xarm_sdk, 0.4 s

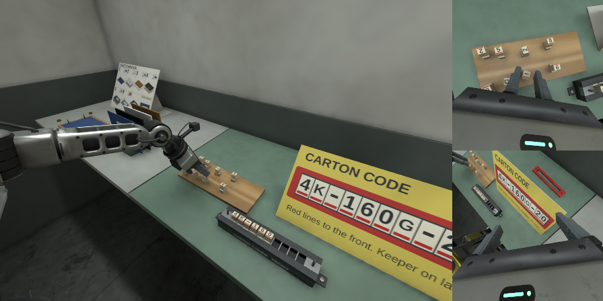R 447 -291 314, 40 47 -79, 77 -64 0, 110. L 514 344 70, 49 -31 -82, -53 -85 0, 27. Base. Head 29 34. Camera 118 42 476, 73 40 -55, 48 -88 0
right.set_servo_cartesian([446.9, -291.5, 314.2, 180.0, -38.2, 50.2])
right.set_gripper_position(850)
left.set_servo_cartesian([513.9, 343.9, 69.7, 179.9, -35.1, -32.0])
left.set_gripper_position(210)
base.move(0.0, 0.0, 0.0)
head.move(28.6, 33.7)

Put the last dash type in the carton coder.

right.set_servo_cartesian([447.2, -291.4, 314.0, 180.0, -38.2, 50.3])
left.set_servo_cartesian([513.6, 343.0, 45.7, 179.9, -35.1, -32.1])
base.move(-0.1, 0.0, 0.0)
